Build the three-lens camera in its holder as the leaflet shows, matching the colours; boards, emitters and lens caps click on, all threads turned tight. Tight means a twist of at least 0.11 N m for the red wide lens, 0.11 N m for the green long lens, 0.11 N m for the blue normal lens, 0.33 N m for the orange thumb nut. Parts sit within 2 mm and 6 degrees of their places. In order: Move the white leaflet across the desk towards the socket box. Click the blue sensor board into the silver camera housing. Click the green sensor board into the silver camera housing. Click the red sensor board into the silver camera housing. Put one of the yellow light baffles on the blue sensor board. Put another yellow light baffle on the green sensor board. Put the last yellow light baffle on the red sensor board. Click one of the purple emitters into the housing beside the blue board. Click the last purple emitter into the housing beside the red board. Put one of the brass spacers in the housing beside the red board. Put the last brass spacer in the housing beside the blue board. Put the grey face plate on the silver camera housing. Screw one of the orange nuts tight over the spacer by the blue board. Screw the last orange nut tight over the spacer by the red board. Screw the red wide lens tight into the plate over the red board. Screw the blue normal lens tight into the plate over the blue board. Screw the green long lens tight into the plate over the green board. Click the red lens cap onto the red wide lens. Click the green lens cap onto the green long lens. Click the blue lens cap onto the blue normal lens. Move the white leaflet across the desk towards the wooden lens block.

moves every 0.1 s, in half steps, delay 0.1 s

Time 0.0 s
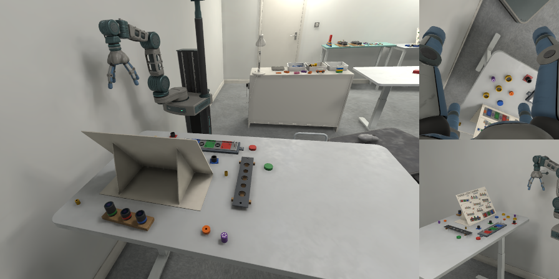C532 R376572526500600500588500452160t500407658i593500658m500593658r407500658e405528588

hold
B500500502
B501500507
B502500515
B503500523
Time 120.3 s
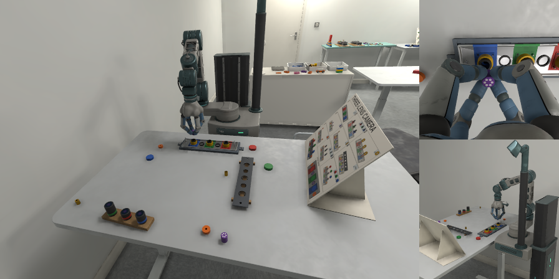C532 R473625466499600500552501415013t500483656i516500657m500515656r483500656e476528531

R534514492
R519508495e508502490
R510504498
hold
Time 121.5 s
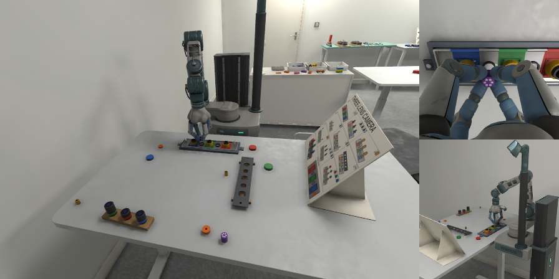C532 R480633464500600500553500415013t500483656i516500657m500515656r483500656e477528526

R500528500
R498516499
R500508500
hold
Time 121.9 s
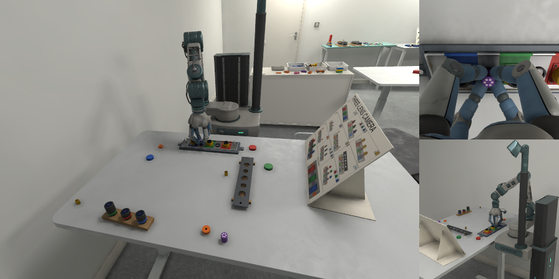C532 R480638464500600500553500415013t500483656i516500657m500515656r483500656e477529522

R500500500
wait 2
R500506500
R500514500
R500518500
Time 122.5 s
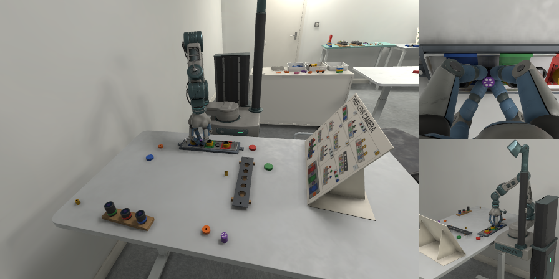C532 R480638464500600499553500415013t500483656i516500657m500515656r483500656e477529522

R500522500
hold
hold
R500512500
R500502500
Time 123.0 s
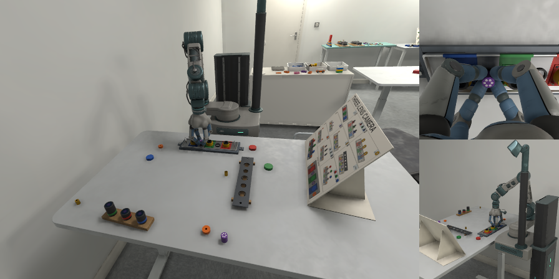C532 R480639465500600499553499415013t500483656i515500656m500515656r483500656e477529521

R500498500
R500494500
hold
R500494500
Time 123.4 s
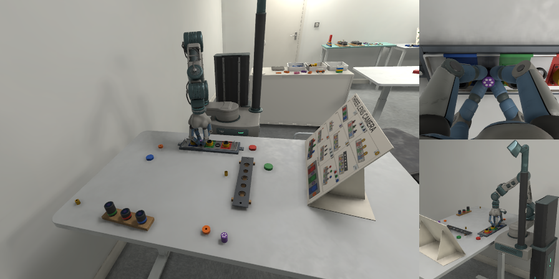C532 R480638465500600500553500415013t500483656i516500657m500515656r483500656e477529522

hold
hold
hold
R500500500t500509496i485500492m500485492r514500493
R500502500t500500501i499500500m500500499r499500500
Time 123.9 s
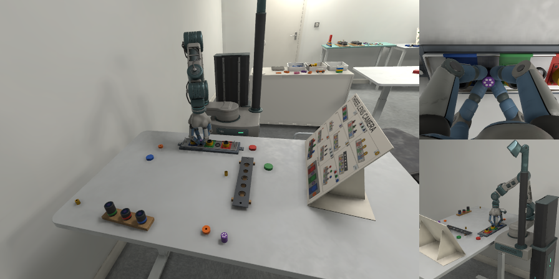C532 R480638465500600500553500415014t500483656i516500657m500515656r483500656e477529522

R500500500t500498500i502500500m500502500r498500500
R500494500t500496500i504500500m500504500r496500500
R500478500t500489500i513500500m500512500r490500500
R500462494t500487500i515500499m500514500r488500500
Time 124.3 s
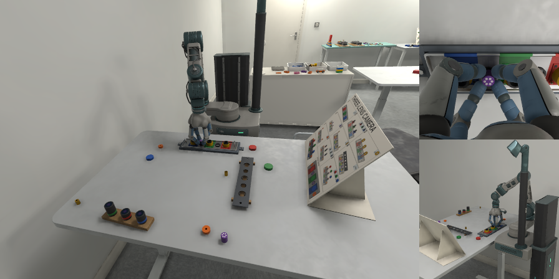C532 R480636465500600500553500415025t500477656i521500657m500521657r478500657e477529523

R507458468499498502500t500492501i511500500
R511462437497496503500i505500500
R515474411495496502500m500502501r498500501
R519486397492498503500
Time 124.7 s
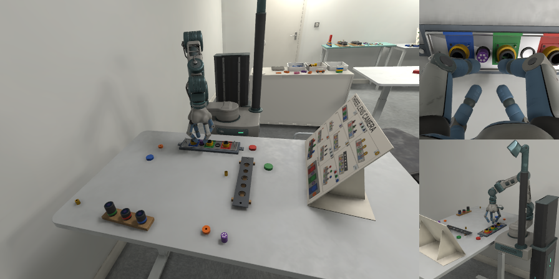C532 R482629455499600498554499416044t500469657i532500657m500532657r469500657e477529522

R519494391492498503500
R520498389490496502500
R519500391490496502500
R519498391490496502500
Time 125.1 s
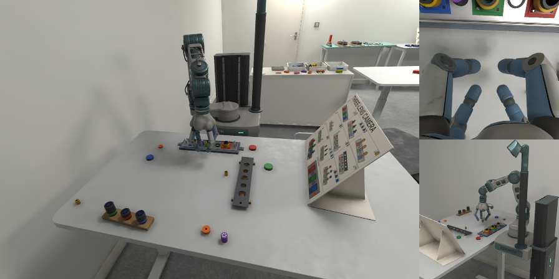C532 R486627432497600492556495418044t500469657i532500657m500532658r468500658e479531504

R519498391488496502500
R519498391488496502500e515528428
R519498393488496502500e516536426
R519498393488496502500
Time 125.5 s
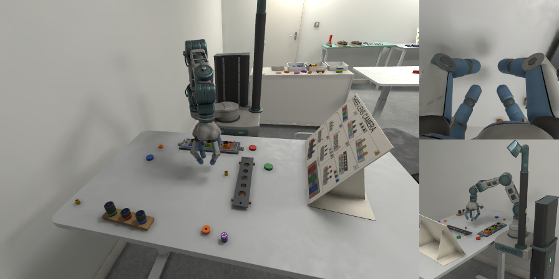C532 R491627406496599485559490420044t500469657i532500657m500532658r468500658e483538483

R519498391488496502500
R518500388488496502500
R518500390489496500500
R519498391489496500500
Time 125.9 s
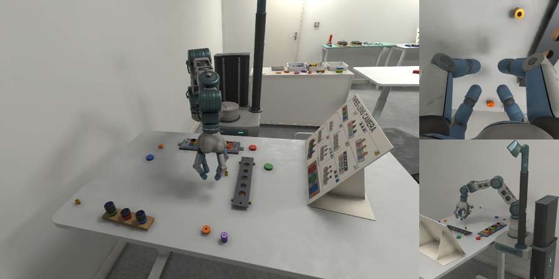C532 R495627382497598479561485423044t500469657i532500657m500532658r468500658e487545465

R519498391488496502500
R518498390488496502500
R518498390488496502500
R518498390488498502500
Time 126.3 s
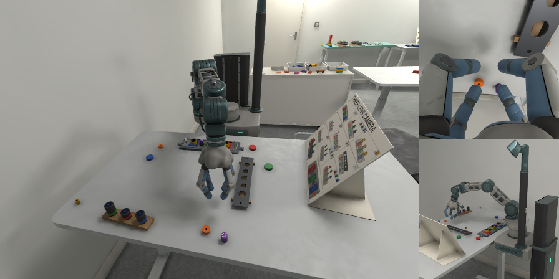C532 R498626362497596473563481425044t500469657i532500657m500532658r468500658e491551452

R520498396489498500500
R517498403491496501500e530558428
R512498420491496501500e526554437
R509500437493498501500
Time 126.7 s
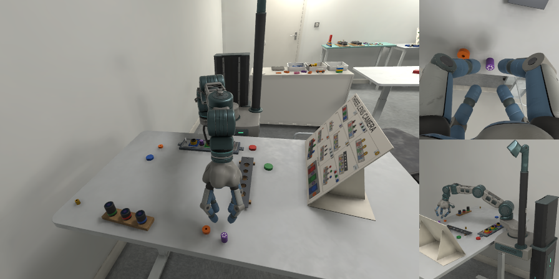C532 R503626339498594467566477428044t500469657i532500657m500532658r468500658e499565432

R507498457493500501500
R504498474
R501498487
R500500496
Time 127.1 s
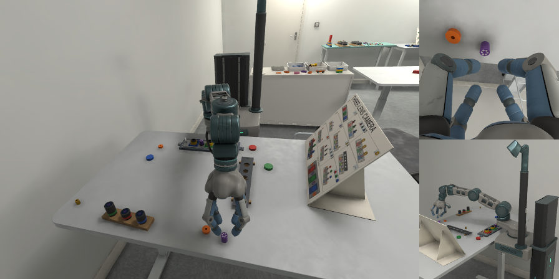C532 R504625332497593465566475429044t500469657i532500657m500532658r468500658e503569427

hold
hold
R494516498
R492534494
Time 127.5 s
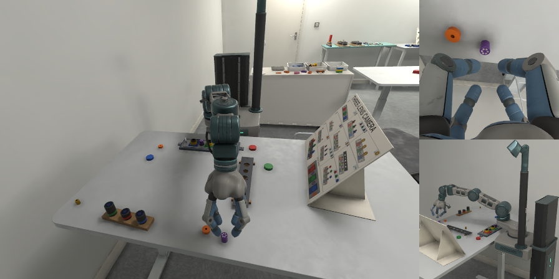C532 R504626332497593464566475429044t500469657i532500657m500532658r468500658e503569427

R490544494
R489544495500502500500
R493540497
R496534498
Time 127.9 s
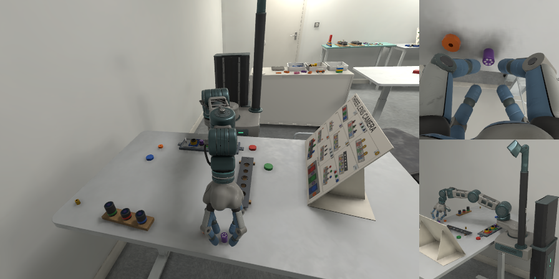C532 R502635331497593465565475428044t500469657i532500657m500532658r468500658e501573426

R500526500
R500518500
hold
hold
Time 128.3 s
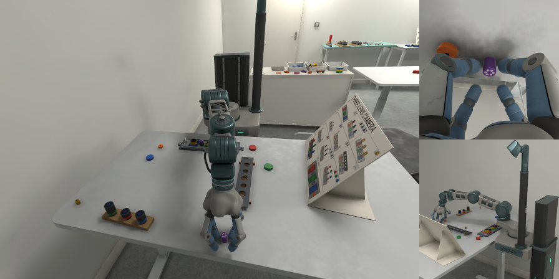C532 R501640331497593465565475428044t500469657i532500657m500532658r468500658e501575426

R500500500
hold
Rt500507500i496500501
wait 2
Ri496500501
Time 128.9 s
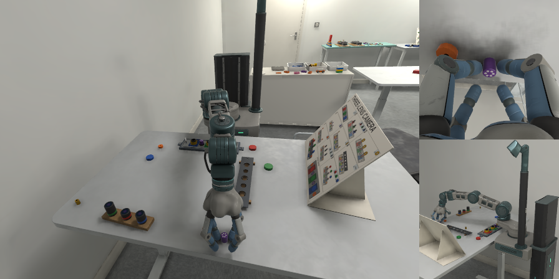C532 R501640331497593464565475428039t500474658i529500658m500532658r468500658e501575426

Ri496500501
Rt500501500
Ri496500500
Rt500502500i494500499
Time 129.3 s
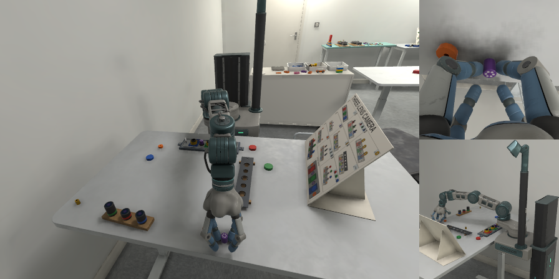C532 R501640331497593464565475428038t500475658i527500659m500532658r468500658e501575426

Rt500502499
Rt500503499
Rt500503498
hold
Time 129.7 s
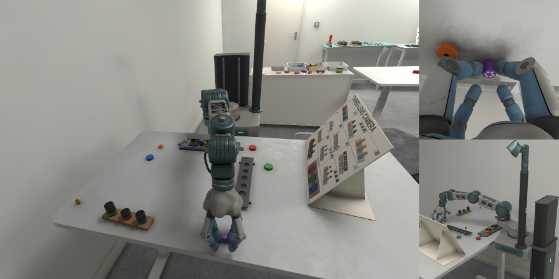C532 R501640331497593464565475428037t500476658i525500660m500532658r468500658e501575426

hold
R496492514
R490486530500502500500
R478488558500504500500e467460553
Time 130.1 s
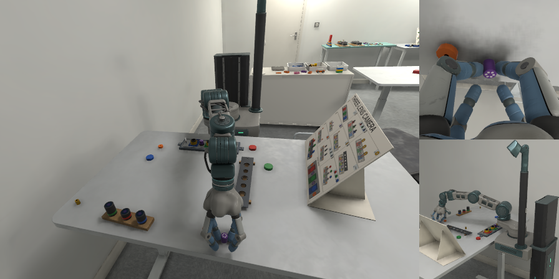C532 R501640332497593465565475428037t500476657i525500660m500532658r468500658e500573427

R473496580500506500500
R472500588500506500500
R474500582501506498500
R479502567
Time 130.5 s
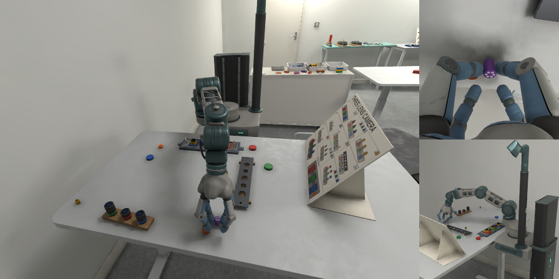C532 R496638346495593464562475426037t500476657i525500660m500532658r468500658e493563440

R483504551503502499500
R492510529502502501500
R497514512
hold
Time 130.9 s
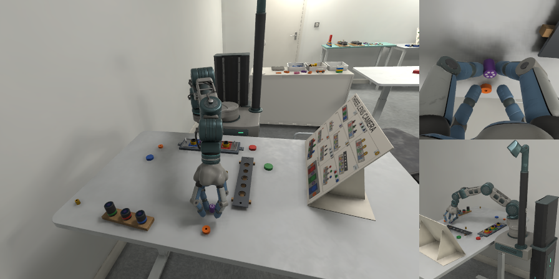C532 R492639358494593464560474425037t500476657i525500660m500532658r468500658e489558450

hold
hold
R500498500t500500501i497500499
R500496500t500500501i499500500
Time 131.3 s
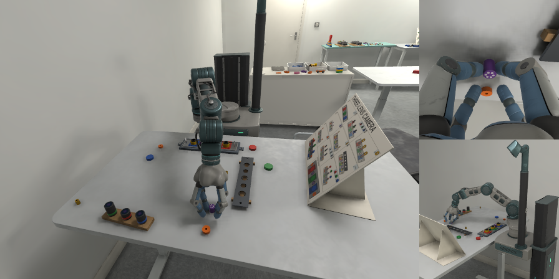C532 R492640358494593464560475424037t500476657i525500660m500532658r468500658e489558450

R500496500t500499500i501500500m500501500r499500500
R501492498t500498499i503500500m500504500r496500500
R500480500t500496499i505500499m500506500r494500500
R500468500t500491500i512500498m500504500r496500500
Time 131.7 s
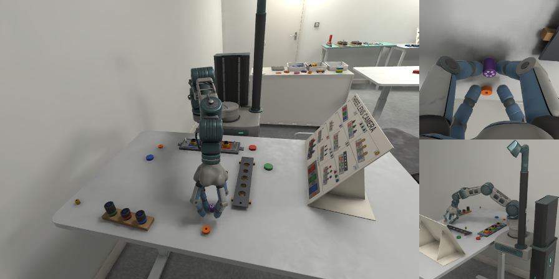C532 R492639358494593464560475424040t500474658i527500660m500533658r467500658e489557450

R498458499t500493500i508500498m500499500r501500500
R498458499i504500498
R500466500
R502480501i499500500
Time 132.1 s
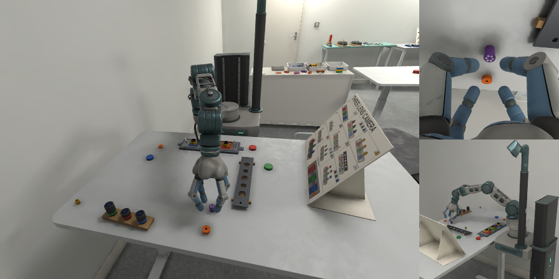C532 R492631358494593464560475424050t500466657i536500658m500535658r465500658e489554451

Ri499500500
R500498500
hold
hold
R499500502510502498500t500504500i495500500m500494500r506500500
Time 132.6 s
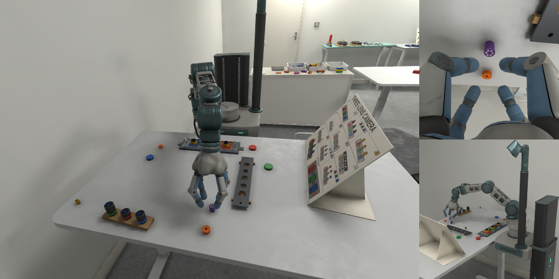C532 R492629358494593464560475424049t500466657i535500658m500534658r466500658e489553451

R501502503519504495500
R501504503529506493500t500504500i495500500m500494500r506500500
R501504507535508493500t500504500i495500500m500496500r504500500e509536441
R501502507535506495500t500502500i498500499m500499499r501500499
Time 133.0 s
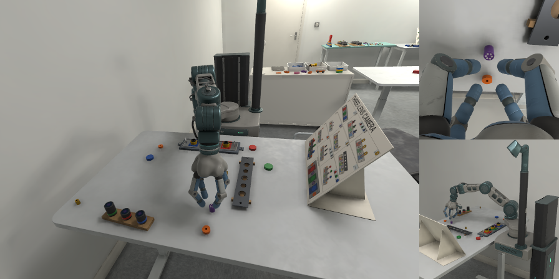C532 R492629359497597477558483420040t500470657i530500658m500529658r471500658e490556445

R502502505528506494500t500504498i493500497m500493497r507500497
R500502504519504497500t500502500i498500500m500499500r501500500
R498502504512502498500t500504499i493500498m500492498r508500498
Rt500508497i486500494m500486494r514500494
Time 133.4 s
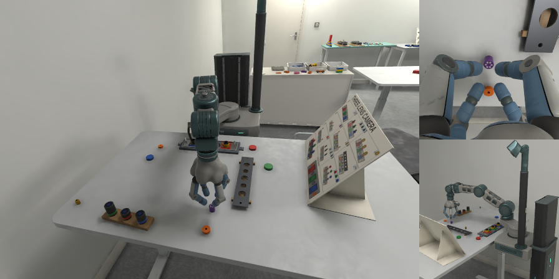C532 R493630361499600497554498416031t500474656i525500656m500524656r476500656e492563435

R500500500t500498501i502500501m500501501r499500501
R500500500502500501500t500497502m500507503r493500503
hold
hold
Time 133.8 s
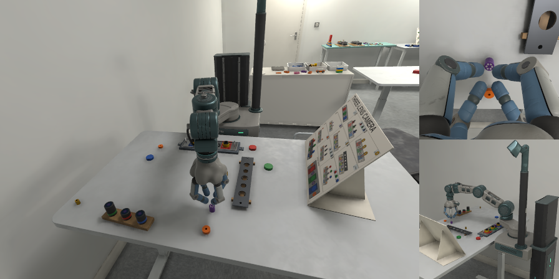C532 R493629361500600500554500416027t500475657i522500656m500521656r479500656e493564433

hold
R501516503m500501500r499500500
R502534505
R500546504
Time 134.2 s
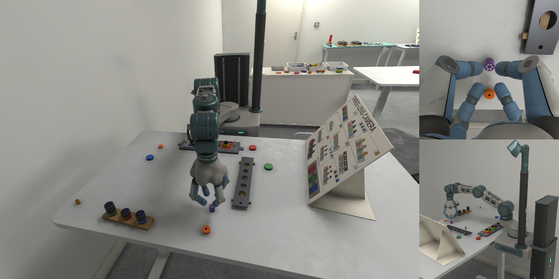C532 R493631361499600500554500416033t500474657i526500657m500526658r474500658e493564433

R501546503
R499536502
R500522500
R500508500
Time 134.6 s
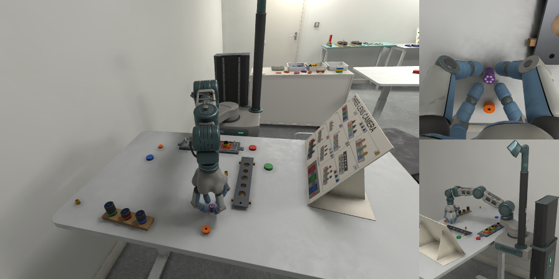C532 R493640362499600500554501416033t500474657i526500657m500526658r474500658e492566433

hold
R500500500
hold
Rt500506500i495500500m500494500r506500500
Rt500504499i498500499m500497499r503500499
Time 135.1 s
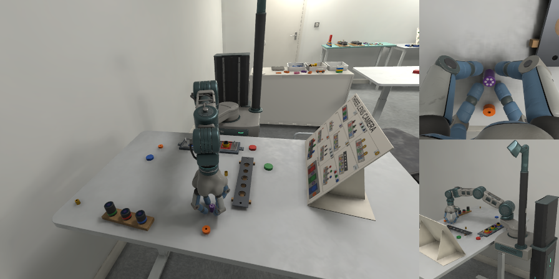C532 R493641362499600500554500416033t500474657i526500657m500526658r474500658e492567433

Rt500508497i488500495m500487495r513500495
Rt500505500i496500500m500495500r505500500
Rt500502501m500498501r502500501
Rt500499500i499500500m500499500r501500500
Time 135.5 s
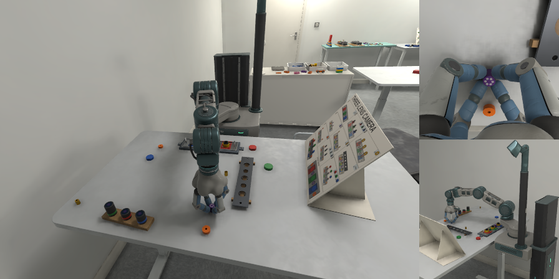C532 R493641362499600500554500416018t500481657i519500656m500518656r482500656e492567433

Rt500507495i488500493m500487492r513500492
Rt500514491i478500486m500477485r523500485
R500496500t500515492i477500486m500476485r524500485
R500480500m500478486r522500486
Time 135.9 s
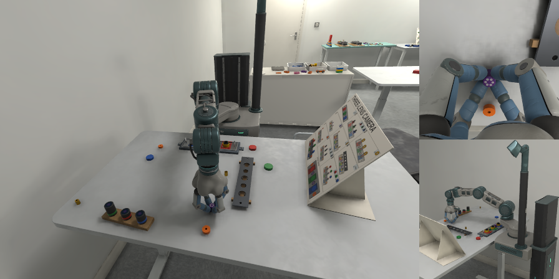C532 R493641362499600500554501416014t500483655i517500655m500516655r484500655e492567433

R500464506t500513493
R502462536e490468535
R506470570e481452566
R506478594
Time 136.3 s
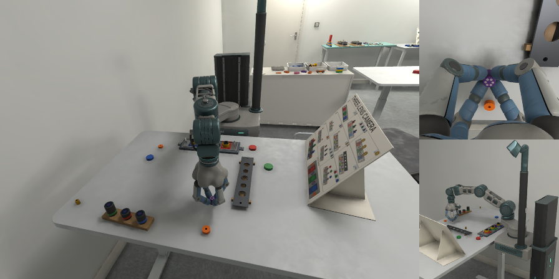C532 R493635367499600500554500416014t500483655i517500655m500516655r484500655e491563437

R508486605
R510492610
R509492612
R509494612
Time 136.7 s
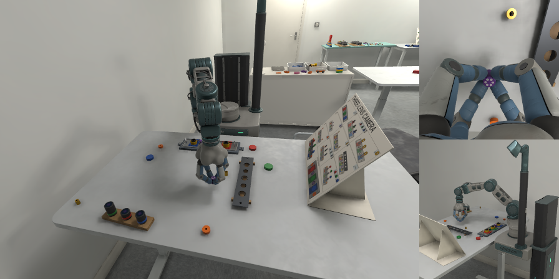C532 R495632389499600499554500416014t500483655i517500655m500516655r484500655e487550456

R510494610
R510492610
R508492610
R508494612
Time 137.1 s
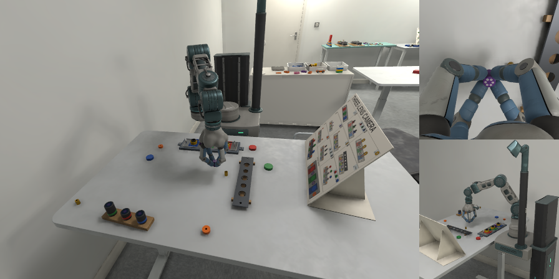C532 R497631412499600499554500416014t500483655i517500655m500516655r484500655e485539476

R510494610
R510492610e489476595
R510492610e489480595
R508494605e488482590
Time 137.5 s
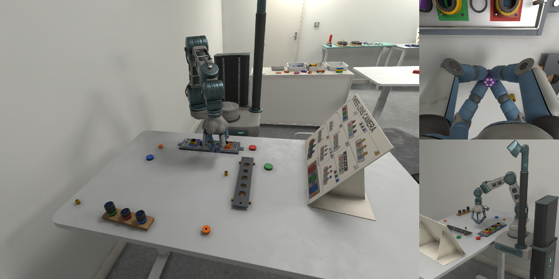C532 R499629439499600499554500416014t500483655i517500655m500516655r484500655e482532502

R507496596
R507496581
R506496563
R505498541
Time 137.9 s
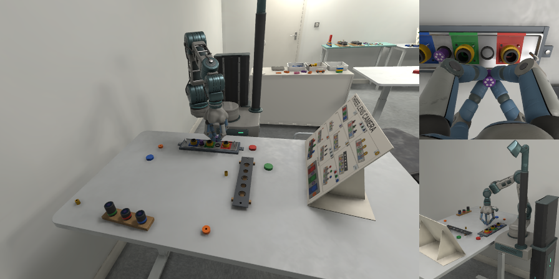C532 R500628455499600499554500416014t500483655i517500655m500516655r484500655e480529514

R503498525
R502498512
hold
hold
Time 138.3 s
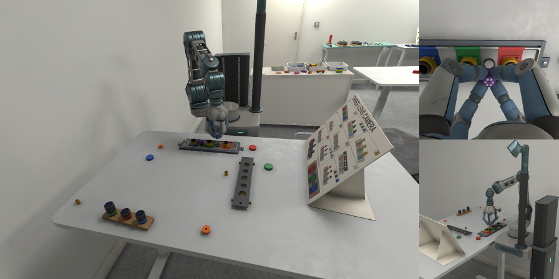C532 R501628460499600500554500416014t500483655i517500655m500516655r484500655e479529520

hold
R500518500
R498538499
R499544497
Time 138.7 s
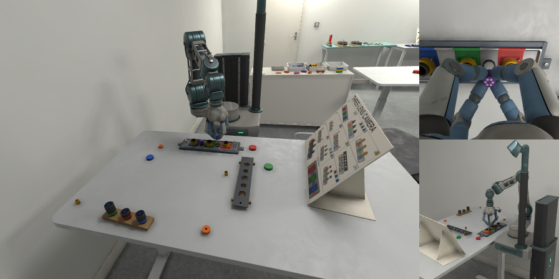C532 R501630460499600500554501416014t500483655i517500655m500516655r484500655e479529519

R498538499
R500526500
R500516500
hold
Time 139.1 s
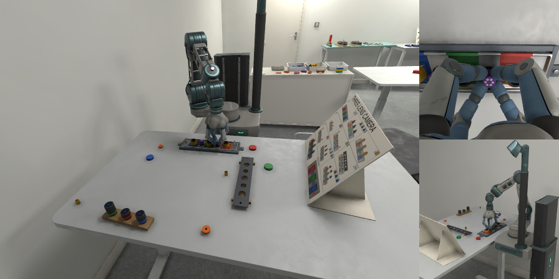C532 R501638460499600500554501416014t500483655i517500655m500516655r484500655e480529514

hold
hold
R500506500
R500514500
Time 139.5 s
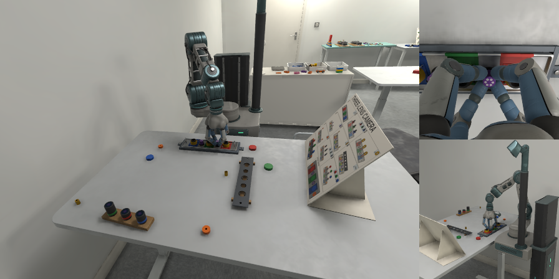C532 R500638460499600500554500416014t500483655i517500655m500516655r484500655e481529514

R500518500
R500522500
hold
hold
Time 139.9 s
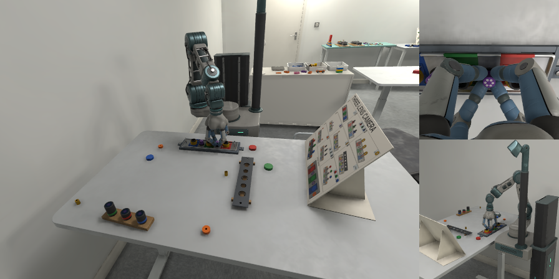C532 R500639460500600500553500415013t500483654i517500654m500515654r484500654e481529513

R499510502
R499502502
R500496500
R500492500
hold
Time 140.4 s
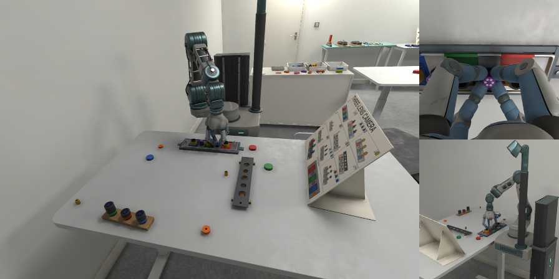C532 R500639460499600500554501416013t500483655i517500654m500516654r484500654e481530513

R500494500
hold
hold
R500500500t500510494i483500490m500483490r517500490
R500502500t500504498i494500497m500494497r506500497
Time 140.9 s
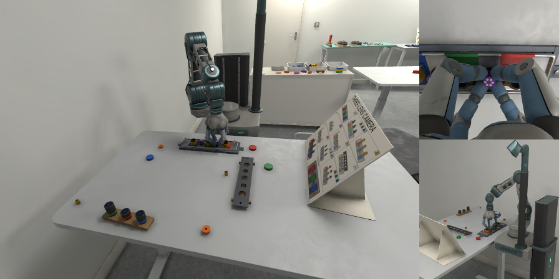C532 R500638460500600500554500416014t500483655i517500655m500516654r484500655e480529514

R500500500t500499500i501500500m500501500r499500500
R500494500t500497500i503500500m500503500r497500500
R500480500t500495500i505500500m500505500r495500500
R502464496
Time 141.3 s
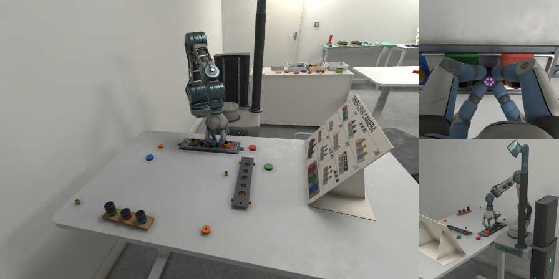C532 R500638460500600500554500416019t500480655i520500655m500519655r481500655e480529515

R503454477t500497501i503500501m500504501r495500501
R506454455t500496502i504500502m500505502r495500502
R511466427t500496502i505500502m500505502r495500502
R513482408500500500500t500496501m500505501r495500501
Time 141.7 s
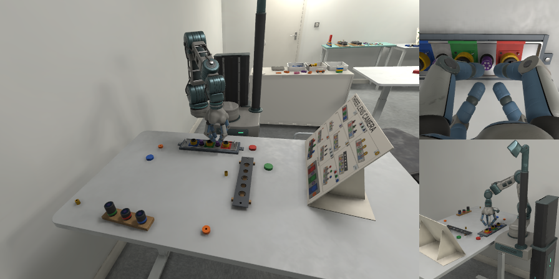C532 R501629455500600500553500415028t500476656i523500656m500523656r477500656e479529514

R514498400t500497501i503500501m500504501r497500501
R514508400r498500501
R513512401e523530414
R513514401i501500500r499500500
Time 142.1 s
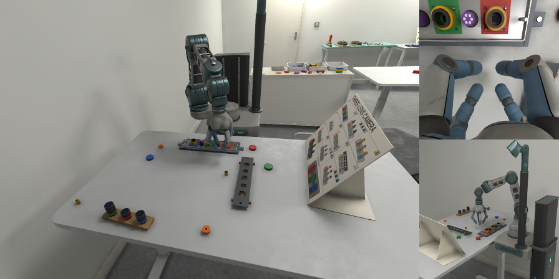C532 R504627435500600501553501416037t500472657i527500657m500528657r472500657e483532496

R512514410
R511512416
R509508432
R506506448
